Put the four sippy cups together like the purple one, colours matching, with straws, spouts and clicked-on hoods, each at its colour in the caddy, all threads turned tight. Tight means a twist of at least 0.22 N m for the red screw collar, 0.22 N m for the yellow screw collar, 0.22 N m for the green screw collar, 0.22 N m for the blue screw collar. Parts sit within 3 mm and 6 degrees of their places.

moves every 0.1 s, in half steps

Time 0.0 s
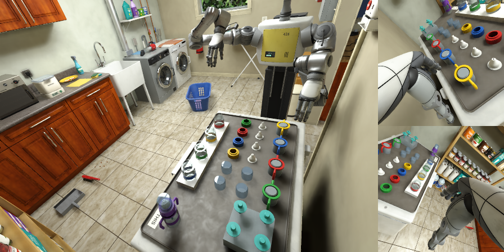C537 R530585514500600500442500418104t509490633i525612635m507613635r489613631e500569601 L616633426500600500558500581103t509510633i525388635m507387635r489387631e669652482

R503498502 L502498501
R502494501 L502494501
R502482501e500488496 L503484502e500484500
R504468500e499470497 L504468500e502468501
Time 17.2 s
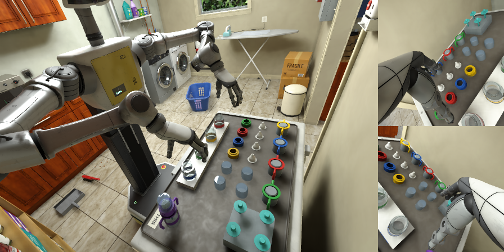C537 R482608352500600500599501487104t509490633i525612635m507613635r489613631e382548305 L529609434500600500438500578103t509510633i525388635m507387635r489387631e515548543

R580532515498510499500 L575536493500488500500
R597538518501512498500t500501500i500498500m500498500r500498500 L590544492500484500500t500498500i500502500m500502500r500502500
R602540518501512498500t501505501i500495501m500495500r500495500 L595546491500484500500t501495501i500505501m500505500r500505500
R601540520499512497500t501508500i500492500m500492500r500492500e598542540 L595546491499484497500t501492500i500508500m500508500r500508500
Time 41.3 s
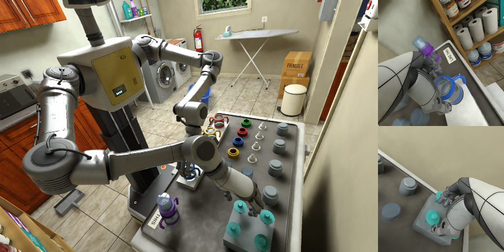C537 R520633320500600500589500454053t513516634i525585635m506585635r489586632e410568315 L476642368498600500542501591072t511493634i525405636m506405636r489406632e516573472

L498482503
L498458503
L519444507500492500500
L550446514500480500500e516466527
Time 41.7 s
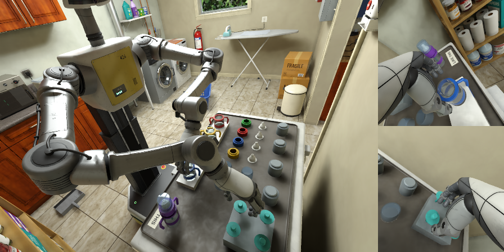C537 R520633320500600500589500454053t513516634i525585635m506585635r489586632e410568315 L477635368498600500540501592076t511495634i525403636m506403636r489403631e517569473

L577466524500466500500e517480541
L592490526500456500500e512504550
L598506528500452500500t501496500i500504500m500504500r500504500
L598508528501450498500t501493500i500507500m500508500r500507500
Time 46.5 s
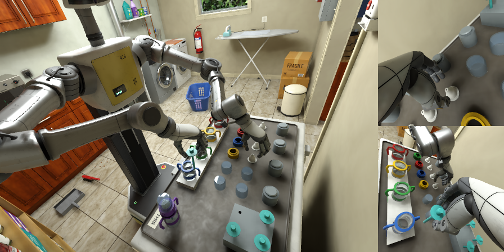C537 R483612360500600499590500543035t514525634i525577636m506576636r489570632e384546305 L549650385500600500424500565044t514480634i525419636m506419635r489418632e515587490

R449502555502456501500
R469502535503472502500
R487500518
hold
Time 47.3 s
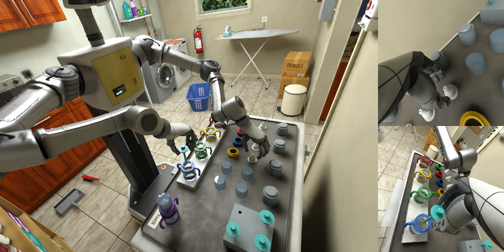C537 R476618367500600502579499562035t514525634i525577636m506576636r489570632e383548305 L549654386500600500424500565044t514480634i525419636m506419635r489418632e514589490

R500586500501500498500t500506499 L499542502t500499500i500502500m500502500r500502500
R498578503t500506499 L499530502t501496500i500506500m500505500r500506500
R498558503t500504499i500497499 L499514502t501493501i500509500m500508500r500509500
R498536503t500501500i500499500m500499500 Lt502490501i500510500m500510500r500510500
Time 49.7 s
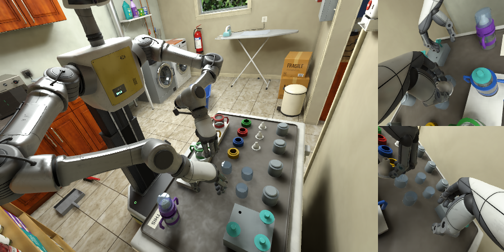C537 R495630333501600502600499509050t513519634i524585636m506585635r489586632e387561306 L497629373501600500467500594021t515470634i525432635m506432635r489437632e517579481

R551508410496552500500 L401492478500528500500t500494499i499504499e486500454
R551510410496552500500 L417496482500524500500t500495499e488500459
R551506414496550500500 L439496488499518502500t500495499
R542506429497542501500 L467498496499510502500t500495499
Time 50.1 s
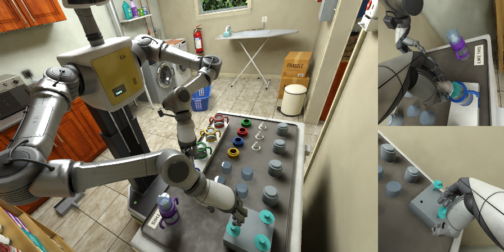C537 R507633311500600501595500468053t513516634i524585636m506585635r489586632e395566309 L477628367501600500486500599021t515470635i525432635m506432635r489437632e514579473

R531504451497534501500 Lt500495499
R516502475496520500500
hold
hold
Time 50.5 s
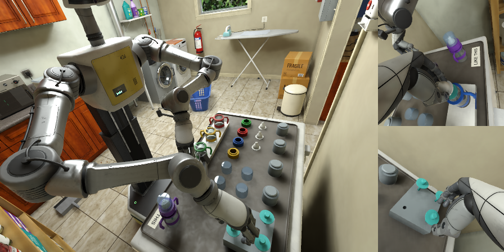C537 R511633303500600500588500453053t513516634i524585636m506585635r489586632e400568311 L476628367500600500488500599021t515470635i525432635m506432635r489437632e514579472

hold
R498512503 L497504501498500499500
R500526504 L497510501498500496500
R500532504 L499516502498500496500
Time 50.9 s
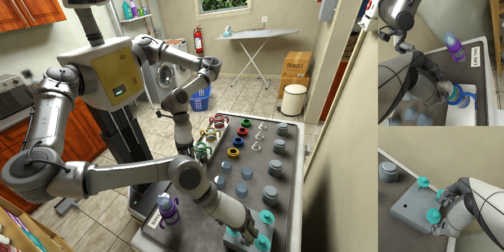C537 R511636304500600500589500454053t513516634i524585636m506585635r489586632e400570312 L476629367501600499488501599021t515470635i525432635m506432635r489437632e513580472

R498526503t500502500i500498499m500499500r500498500 L499516502t500496499i499503499
R498518503t501505500i500494499m500496500r500494500 L498518503t500499500i500501500
R498510503t501508501i500492500m500492501r500491500 L500516504t500501500i500499500m500499500
Rt502510500i500490500m500490500r500494500 Lr500499500
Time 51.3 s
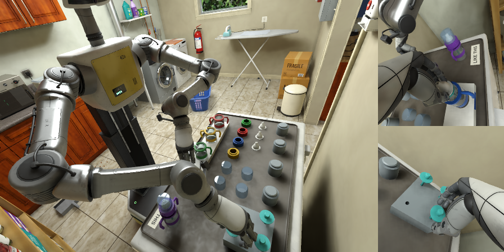C537 R511641304500600500589500454043t514521634i524580635m506581635r489580632e400573312 L476633367502600498488502599023t515471635i525431636m506432635r489437632e512583472

Rt500502500i500499500m500499500r500496500 L501502503t500501500i500499500m500498500r500498500
Rt500505499i500498500m500500499r500496500 Lt500501500i500499500r500498500
Rt500505499 Lt500503500i500497500m500497500r500496500
Rt500505499i500496499m500498500r500496500 L498498503t499507500i500493500m500493501r500492500
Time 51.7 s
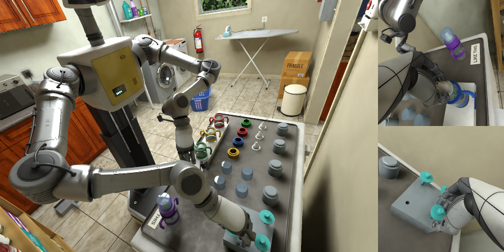C537 R511641304500600500589500454036t514525634i525578636m506578635r489574632e400573312 L476634367502600498488502599026t515472635i525429636m506430635r489435632e512583473

R501494503t500504499i500495499 Lt499508500i500491500m500490501r500487500
R501470503t500504499e507480497 Lt499508499i500490499m500489500r500486500
R498440503t500505499e501464491 L499494502i500494500r500489500
R498410503t500505500e500450488 L498470503t500502500
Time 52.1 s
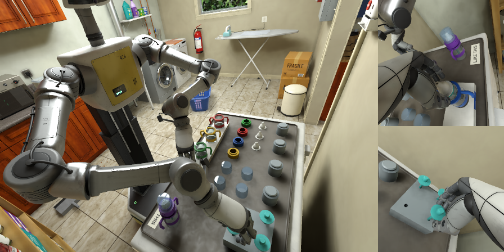C537 R511636304500600500589500454036t514525634i525577635m506577635r489572632e400569311 L476633367502600498488502599047t513481634i525418635m506418635r489419632e512583472

R497394505t500505500e502446489 L503446507
R495388516e499442490 L527436517500494500500
R491400534e500452493 L556444528500486500500
R485434566500492500500e494470494 L581472541499480502500
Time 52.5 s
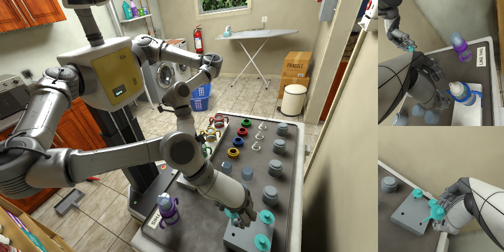C537 R510614306500600499589499454036t514525634i525577635m506577635r489572632e398558309 L482622369502600499483502598048t513482634i525417636m506417635r489417632e516576476

R480470596500482500500e495486497 L594500546499474502500t500498500i500502500m500501501r500502500
R475496612502472501500 L597522548500472500500t501495499m500501500
R471502614502466501500 L596528546500472500500t500498500m500502500
R470504613502464501500 L595536545500472500500e503512552
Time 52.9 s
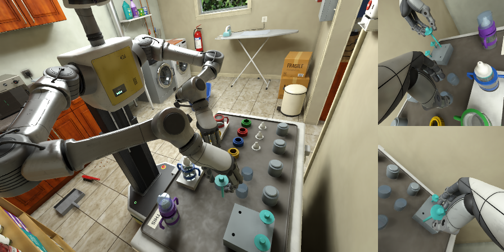C537 R507611325501600499594499467036t514525634i525577635m506577635r489572632e395556308 L499624378502600498467502594044t514479634i525419636m506418635r489418632e519577489

R471502614502464501500 L594538546500472500500
R473504615502462501500 L594540546500472500500
R472504617501462503500 L594542546500472500500
R473504615501462503500 L594540546500472500500
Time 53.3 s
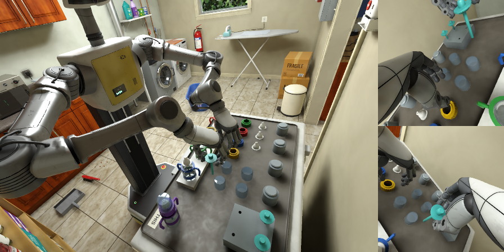C537 R501611348501600499600499493036t514525634i525577635m506577635r489572632e396557308 L519633386501600499448502586044t514479634i525419636m506419635r489418632e519580499

R473502615502462501500e529508511 L592538545500472500500
R473502615502462501500e533506511 L592538545500474500500
R473502615502464501500e539504513 L593538544501474498500
R471504614502464501500 L593540544500472500500e496512510
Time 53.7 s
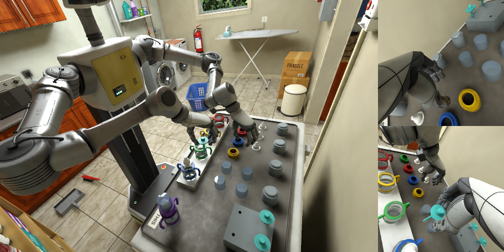C537 R495612374500600499597500522036t514525634i525577635m506577635r489572632e403559310 L542643397500600500431500572044t514479634i525419636m506419635r489418632e518584505

R474500611502464501500 L590536542500472500500e496506502
R476502591500468500500 L572530535500476500500
R481502568500476500500 L550526526501482498500
R488498538502488501500 L525514513501490498500
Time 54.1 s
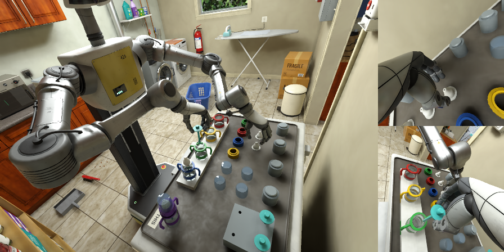C537 R491612394500600499590500544036t514525634i525577635m506577635r489572632e411560314 L558650404499600500419499559044t514479634i525419636m506419635r489418632e517585506

R494498513502496501500
hold
hold
hold
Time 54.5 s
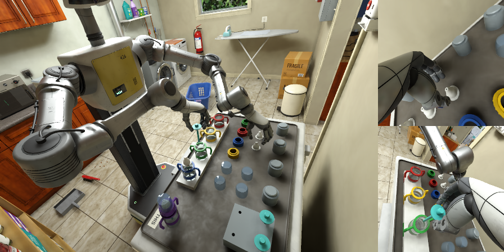C537 R490612395500600500589500545036t514525634i525577635m506577635r489572632e412560314 L559650404500600500418500558044t514479634i525419636m506419635r489418632e517586505

hold
hold
L496496500
hold
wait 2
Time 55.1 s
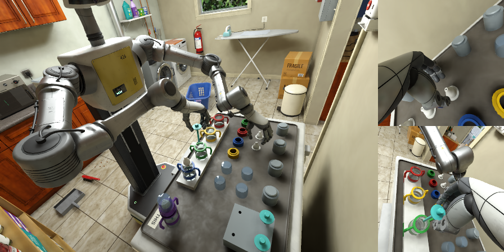C537 R490612395500600500589500545036t514525634i525577635m506577635r489572632e412560314 L559650404500600500418500558044t514479634i525419636m506419635r489418632e517586505

R498526499 L500516500
R499554497501498503500 L500534500
R499578497 L499546502
R498584499499500502500 L499542502t500498500i500503500m500502500r500502500
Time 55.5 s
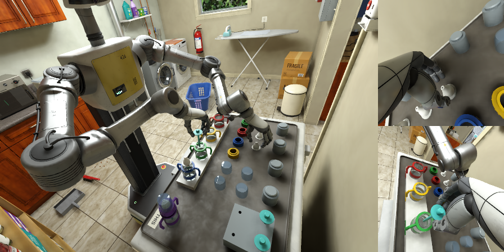C537 R491622394498600500589502546036t514525634i525577635m506577635r489572632e411567315 L559656404500600500418500558044t514479634i525419636m506419635r489418632e515589504

R497576501 L497530501t501495500i500506500m500505500r500506500
R497558501t500504499i499497499 L497512501t501492500i500509500m500508500r500509500
R496536502t500501500i500499500 Lt502490500i500510500m500510500r500510500
R497518501t500499500i500501500m500501500 Lt502490500i500506500m500510500r500506500
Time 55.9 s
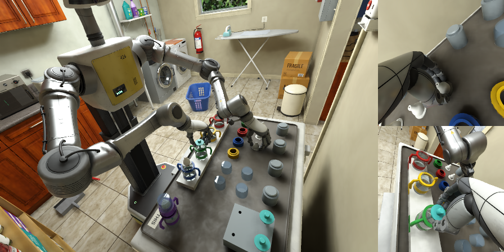C537 R490635394498600499589502546036t514525634i525577635m506577635r489572632e410576317 L559661404500600500418500558027t515472634i525428636m506427635r489428632e514592503

R499506502r500501500 Lt501496500i500505500m500505500r500506500
Rt500499500i500501500m500502500r500502500 Lt500498499i499503499m500501499r500506500
Rt500499500i500501500r500502500 Lt500495498i499504498m500501498
Rt500497500i500503500m500503500r500504500 L499494502t500494498i499503499
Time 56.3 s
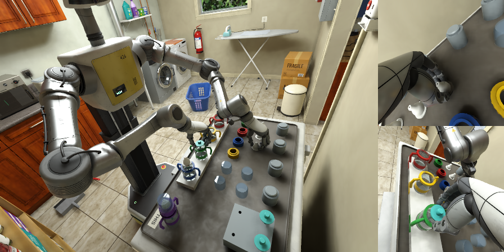C537 R491636395498600499589502546039t514523635i525578635m506578635r489573632e410577317 L559661404500600500418500558024t515470635i525431636m506429636r489434632e514592503

Rt499492499i500506500m500506500r500508500 L499472502m500502500r500502500
Rt499491499i500509500m500509500r500514500 L494444501t500495499i500504499m500502500
R497498501t499494500i500506500m500506500r500511500 L475422499500508500500t500496499i500505499e519456514
R497494501 L450416493500518500500t500496500e520450517
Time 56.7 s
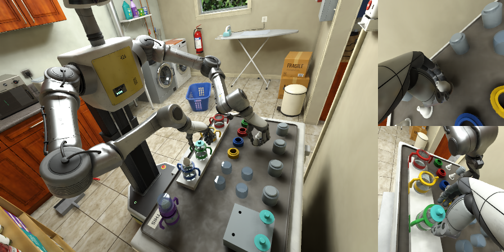C537 R491636394498600499589502546055t513515634i525586635m506586635r489585632e410577317 L558653404500600500419500558022t515469634i525431636m506431635r489437632e516587506

R498472499 L424430490500528500500e514462518
R504452490 L402446486500534500500e509472515
R519456462500508500500 L394458486500538500500
R538470432500516500500 L392458485502538501500t500494498i499505499
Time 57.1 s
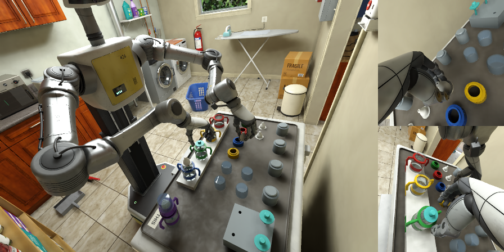C537 R492629391498600499590502544057t513514634i525587635m506587635r489588632e409571316 L539639401501600499435501576022t515469635i525431636m506431635r489437632e518580510

R548488415500524500500 L392458485502538501500t500493498i499506499m500502500r500501500
R551500410501528498500t500502500i500498500m500498500r500498500e494488494 L395460484501538503500t500493499
R553506408499532497500t501506500m500499500 L392464485501538503500t500494499
R551506407498532499500t501508499i500497500m500499500 L389470485501538503500t500493498
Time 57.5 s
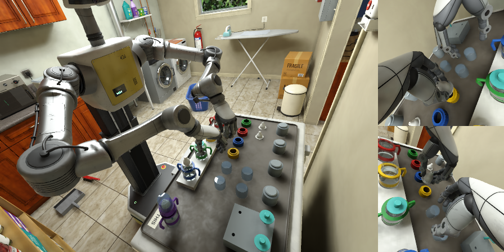C537 R503629372498600500597502526054t513516634i525586635m506586635r489587632e407568314 L517631398501600500457500590021t515469635i525431636m506432635r489438632e520576510

R551506410498532499500t500500499i500499500m500499500 L387478484500538500500e505488473
R551506410498532499500t500497500 L389490485500536500500e503494469
R553506408498532496500 L407496487501532503500
R553504408498532496500 L428498491501524503500
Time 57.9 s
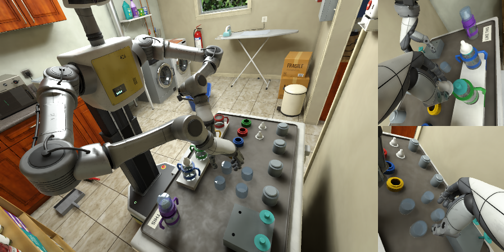C537 R514630352498600501600502503052t513517634i525585635m506585635r489586632e409568315 L496628395501600500481500598021t515469634i525431636m506432635r489438632e520575504

R551506410498532499500 L460498496501514503500
R553504411498532499500 Lt500494499
R553504411498532496500e535504519 Lt500495499
R553504411498532496500 Lt500495499
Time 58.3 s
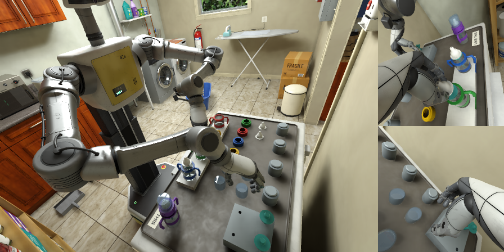C537 R526632333499600501598501480053t513516634i525585635m506585635r489586632e414569317 L491628395500600500487500599021t515469634i525431636m506432635r489438632e520575503

R551504410497532498500 Lt500494499m501500500
R549504413498532499500 Lt500494499
R540506428498528499500
R530504448497522498500
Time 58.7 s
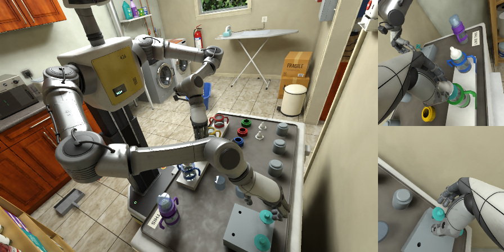C537 R536633314499600502591501459053t513516634i525585635m506585635r489586632e423570323 L491628395500600500487500599021t515469634i525431636m507432635r489438632e520575503

R516500475497512498500
hold
hold
hold
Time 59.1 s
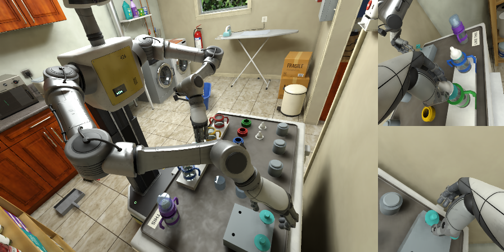C537 R538633311500600500589500454053t513516634i525585635m506585635r489586632e426571325 L491628395500600500487500599021t515469634i525431636m507432635r489438632e520575503

R496514502 L497506501495500497500
R495528504 L499514502492500495500
R495532504 L499518502
R498526503498500499500t500502500i500498500m500498500r500498500 L499516502t500496499i499504499
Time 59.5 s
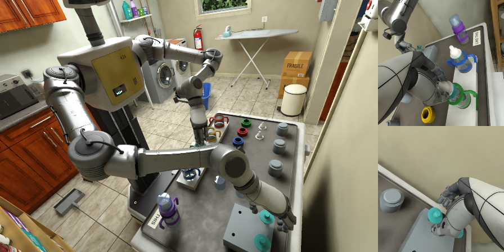C537 R538638311500600500589500454053t513516634i525585635m506585635r489586632e426573326 L491630394502600496487504599021t515469634i525431636m507432635r489438632e519579504

R496520502t501505500i500495500m500495500r500494500 L497518501t500499500i500501500
R496512502t501508500i500491500m500492500r500491500 L497518501t500501500i500499500
Rt502510500i500493500m500490500 Lm500499500r500499500
Rt501504500i500495500m500495500r500494500 Lt500501500i500499500m500498500r500498500
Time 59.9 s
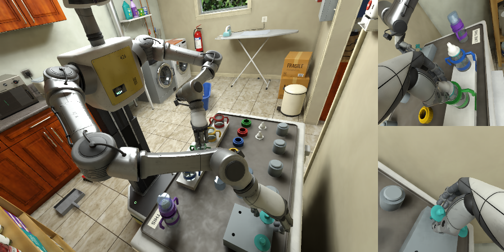C537 R538641311500600500589500454037t514524634i525577636m506577635r489578632e426575327 L491633394502600496488504599023t515471635i525430636m507432635r489438632e518581504

R499498502t500499500i500499500m500501500r500495500 L498500503i500499500r500498500
Rt500503499i499497499m500500499r500495500 Lt500503500i500497500m500496500r500496500
Rt500505499 Lt499507499i500492499m500493500r500492500
R496494502m500498500r500498500 Lt499509499i500491499m500489500r500487500
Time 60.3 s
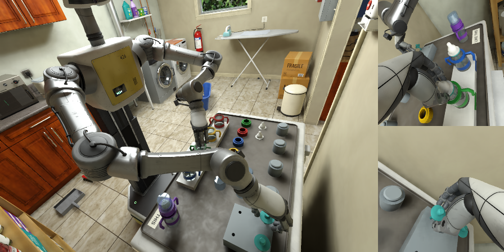C537 R538641311500600500589500454036t514524634i525576635m506576635r489572632e426575327 L491634394502600496488504599031t514474634i525427636m507427635r489433632e518581505

R496470502t500504500i500497500m500499500e505480496 Lt499509500i500490500m499488500r500486500
R496440502t500503500 L499494502t499505500m499493500r500488500
R496410502 L499468502t500502500
R497394505t500504499 L502444504
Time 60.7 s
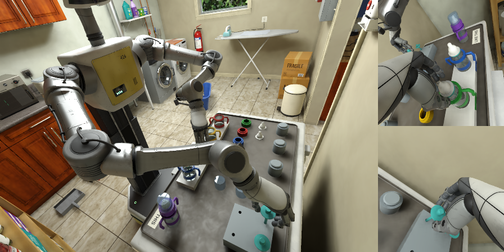C537 R538634311500600499589499454036t514524634i525576636m506576635r489571632e425569324 L491633394502600497487504599049t513482634i525417636m506416635r489418632e519580505

R493390515t500505499i500496499m500498500r500498500 L531436515498492499500
R491400530t500506499e500446488 L564448526500484500500
R481434561502494501500t500506499 L590476537502474501500e506466546
R471470593501486503500t500506499 L600504541501468503500t500498500i499502499m500501500r500502500e499484547
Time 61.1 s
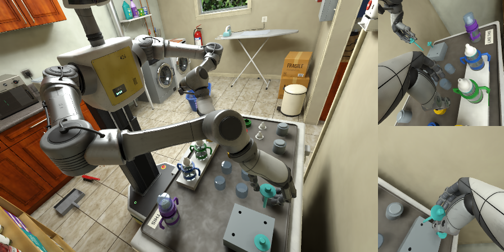C537 R536611317501600500589499455036t514524634i525576635m506576635r489569632e422559320 L503622399502600497477504597049t513482634i525417636m506416635r489416632e521571511

R466494608499478502500t500506499 L602526540499464502500t500496500i499504499
R466502608500474500500t500506499m500498499 L601536539500464500500t500493500i500505500
R465504610502472501500 L599542538501466498500t500500501i500499500
R465504610502470501500 L599544538500466500500t500502500i500498500m500502500
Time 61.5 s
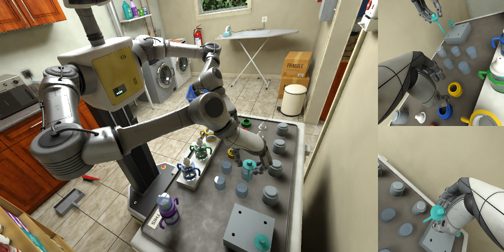C537 R530611337501600499595499469035t514524634i525576635m506575635r489569632e419560318 L522627406501600497456503590041t514477634i525421635m506417635r489418632e519574520

R465504610502470501500 L599546538500464500500i500498500
R465504610502470501500 L599546538503464499500m500501500e492520505
R465504610501472503500 L597546537503464499500e494518499
R465504610501472503500 L597546537501466498500e494522494
